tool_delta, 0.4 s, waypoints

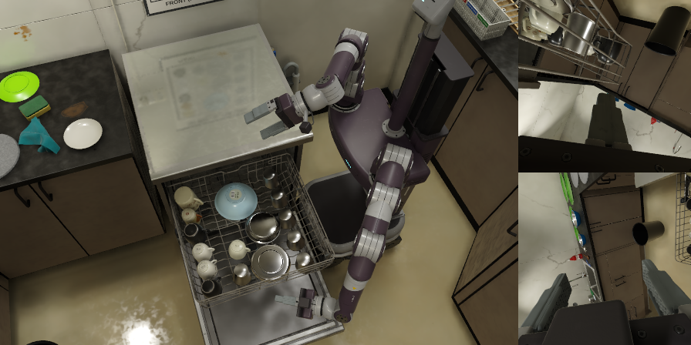R -8 1040 796, -87 45 -20, 43 89 15, 94. L 65 1595 471, -95 21 24, -19 23 -96, 0. Base. Camera 2241, 0 85 53, 100 0 0

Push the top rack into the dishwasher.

R500500500501500500500 L513462517515502503501 B500500500
